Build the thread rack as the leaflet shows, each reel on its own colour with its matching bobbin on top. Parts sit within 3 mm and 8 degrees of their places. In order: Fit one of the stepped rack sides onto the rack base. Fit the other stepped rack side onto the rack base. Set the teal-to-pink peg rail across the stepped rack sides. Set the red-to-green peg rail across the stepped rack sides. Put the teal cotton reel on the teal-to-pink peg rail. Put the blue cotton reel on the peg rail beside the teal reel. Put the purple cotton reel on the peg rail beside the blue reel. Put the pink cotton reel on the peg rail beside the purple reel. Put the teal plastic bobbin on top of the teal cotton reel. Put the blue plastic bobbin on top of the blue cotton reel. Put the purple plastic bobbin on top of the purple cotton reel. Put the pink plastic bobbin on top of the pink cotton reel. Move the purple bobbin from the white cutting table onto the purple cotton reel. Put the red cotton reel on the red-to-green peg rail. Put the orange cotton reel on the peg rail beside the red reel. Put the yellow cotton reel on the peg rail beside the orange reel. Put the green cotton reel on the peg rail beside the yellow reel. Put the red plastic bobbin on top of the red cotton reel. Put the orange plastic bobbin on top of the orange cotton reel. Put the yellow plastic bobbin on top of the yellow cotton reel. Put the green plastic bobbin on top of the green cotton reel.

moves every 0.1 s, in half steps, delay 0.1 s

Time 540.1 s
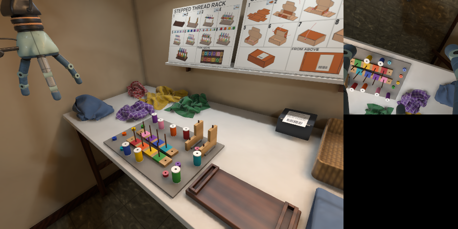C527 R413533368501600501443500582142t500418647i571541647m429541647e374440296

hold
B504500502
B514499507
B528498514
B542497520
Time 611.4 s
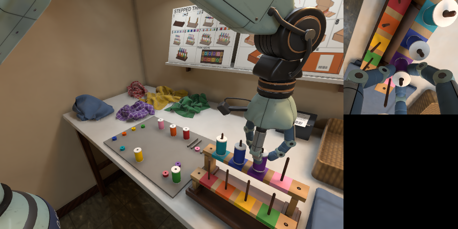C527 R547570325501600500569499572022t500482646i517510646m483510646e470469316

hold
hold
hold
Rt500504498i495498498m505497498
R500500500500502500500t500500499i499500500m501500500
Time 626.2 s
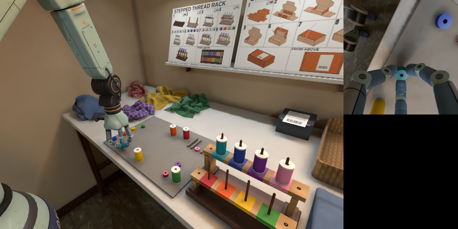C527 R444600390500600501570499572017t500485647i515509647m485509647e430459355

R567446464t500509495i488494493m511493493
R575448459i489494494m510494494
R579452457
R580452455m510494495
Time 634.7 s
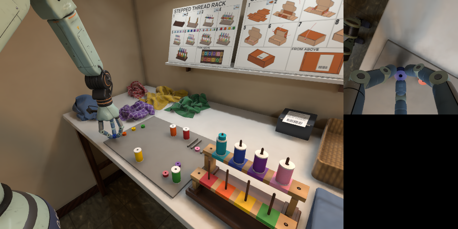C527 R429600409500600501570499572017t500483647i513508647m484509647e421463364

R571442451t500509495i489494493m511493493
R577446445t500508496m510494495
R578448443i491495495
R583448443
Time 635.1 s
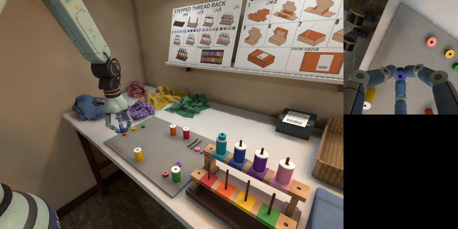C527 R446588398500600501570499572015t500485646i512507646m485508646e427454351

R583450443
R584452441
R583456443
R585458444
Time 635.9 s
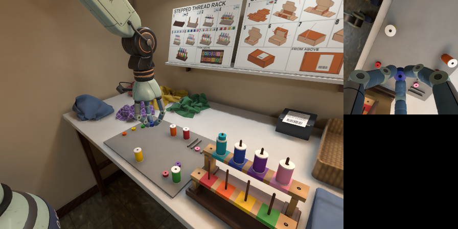C527 R482569372500600501570499572015t500485646i512507646m485508646e434447331

R586468440
R589470439
R590474437
R587478438499500497500
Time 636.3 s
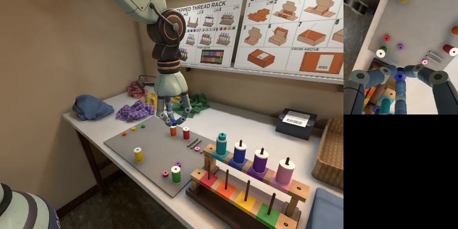C527 R502562359500600501570499572015t500485646i512507646m485508646e440448327

R590480437
R589482439
R592484438
R591486435
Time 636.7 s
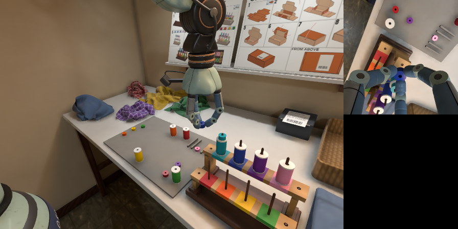C527 R521558346501600501569499572015t500485646i512507646m485508646e449452323

R584492439
R577500447
R553512465
R528520482
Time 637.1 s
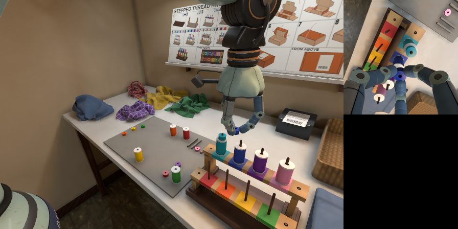C527 R537558335501600500570499572015t500485646i512507646m485508646e459459319

R510514493
hold
hold
hold
R498504504498500499500
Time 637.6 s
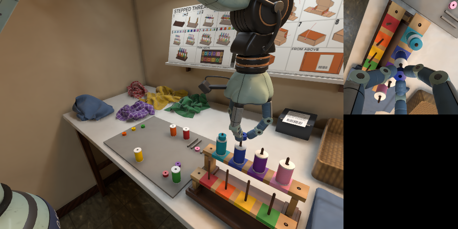C527 R538559334501600500570499572015t500485646i512507646m485508646e461460319

R498508504i492496496m509493495
R497510503
R497512501
R500514500
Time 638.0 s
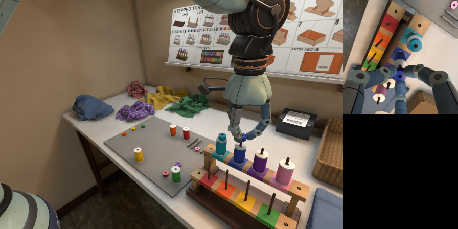C527 R538561334502600499570499572015t500485646i512507646m485508646e461460320

R500516500
R500516500
R500512500
R500510500
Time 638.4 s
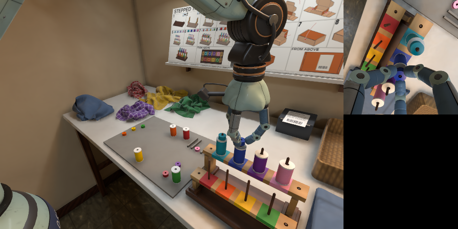C527 R538564334502600499570499572015t500485646i512507646m485508646e462462320

R500506500
R500504500
Ri493495497m510494495
hold
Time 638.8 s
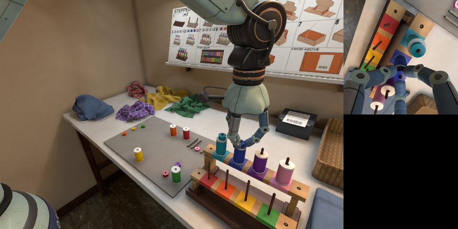C527 R538565334502600499570499572015t500485646i512507646m485508646e462462320

hold
Rt500504498i496497498m505497498
R503500499500502500500t500499500i500500499m500499500
R503498499t500498500i502501500m498501500
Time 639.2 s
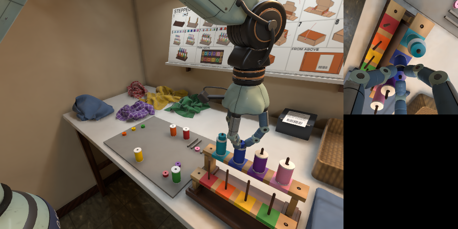C527 R538565334502600499570499572015t500484646i512507646m485508646e462462320

R503494497t500496500i503502500m496502500
R501480498t500492500i509506500m492505500
R496464505t500492500
R477460518i506504500m496503500
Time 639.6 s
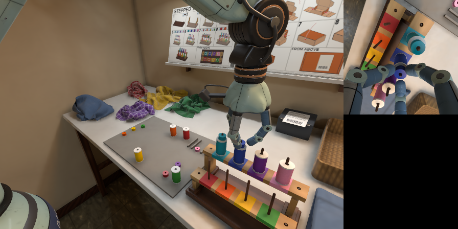C527 R538562334502600499570499571028t500478646i518510646m480511646e461460320

R456466530
R438476545
R426492552i501500500
R422514557
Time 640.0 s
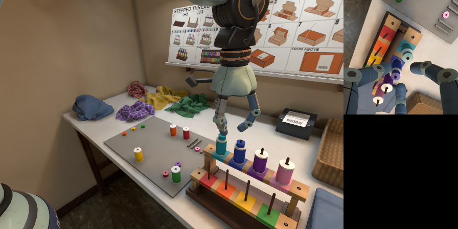C527 R528556341502600499570499571035t500474646i522513646m477513646e451453322

R425536554
R432554548
R439568543
R448574538502498501500
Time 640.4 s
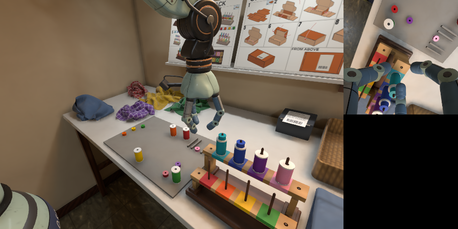C527 R512565352502600499570499571036t500474646i522513646m477513646e446452327

R451580535
R456586530
R462588527
R471588520
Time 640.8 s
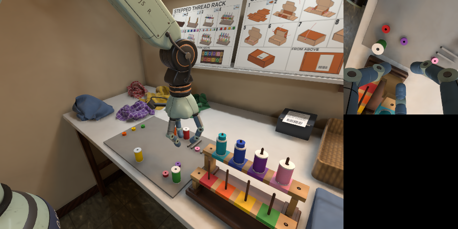C527 R502583360502600500569499572036t500474646i523513646m477513646e450457334

R479586512
R489570506
R497548503
R500526500
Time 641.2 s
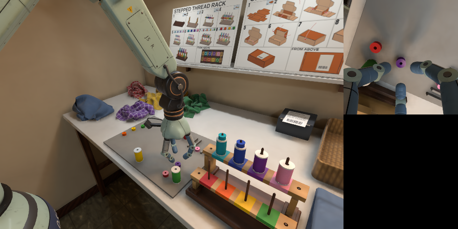C527 R498600362502600500569499572036t500474646i523513646m477513646e457465339

hold
hold
hold
R500512500t500504500i496498500m504498500
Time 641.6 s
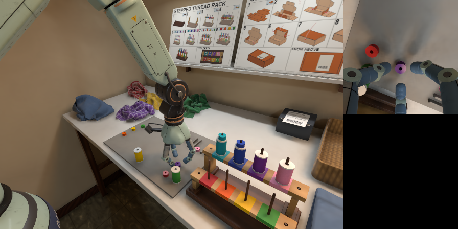C527 R498602362502600500569499572036t500474646i523513646m477513646e457466339

R500522500
R500522500t500504500
R502516501t500504500i496498500m504498500
Rt500504500i496498500m504498500
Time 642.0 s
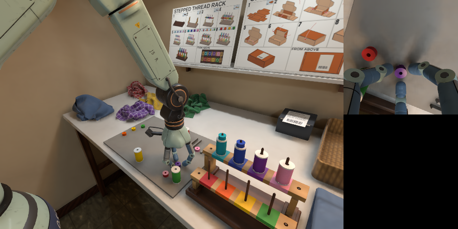C527 R498606362502600500569499572027t500479646i519511646m481511646e459469341

R500504500t500504500i496498500
R500500500t500504500i496498500m504498500
R500496500t500504500i496498500m504498500
R500474500t500504500i496497500m504498500
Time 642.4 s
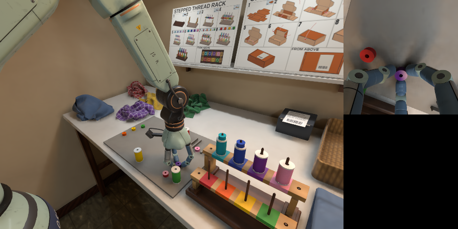C527 R498606362502600500569499572018t500483646i515509647m485509647e459469341

R503448499t500501500i499499499m501499499
R507422494t500503498i494496497m505496497
R515402487499500502500t500507496i490494494m509494494
R527394479t500508496i489494494m511494494
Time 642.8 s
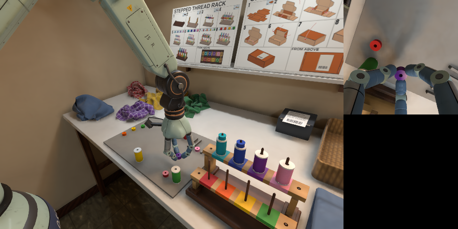C527 R500590361502600500569499572016t500484646i513508646m486508646e452459335

R536400473i490495495m510494495
R549404465i491495495
R556412459
R563420454
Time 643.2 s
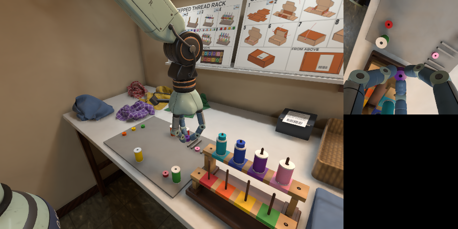C527 R510570354501600500569499572015t500484646i513508646m486508646e447452327

R567428449
R574440443
R581454438
R587474434
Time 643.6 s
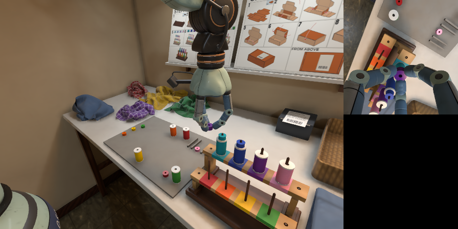C527 R525556342501600500569499572015t500484646i513508646m486508646e451453322

R588490432
R582506436
R575516442
R554522458
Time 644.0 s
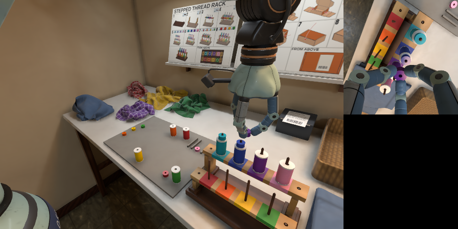C527 R543556328500600500569500572015t500484646i513508646m486508646e463462317

R532522477
R512514492
hold
R498500499501500498500
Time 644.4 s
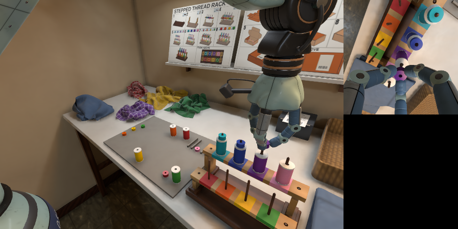C527 R547559325501600500569500572015t500484646i513508646m486508646e467465316

hold
hold
R501504503
R500508504498500499500
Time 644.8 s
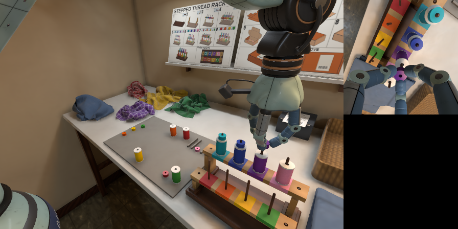C527 R547560325501600500569499572015t500484646i513508646m486508646e467465316

R499510502
R499512502
R500514500
R500516500
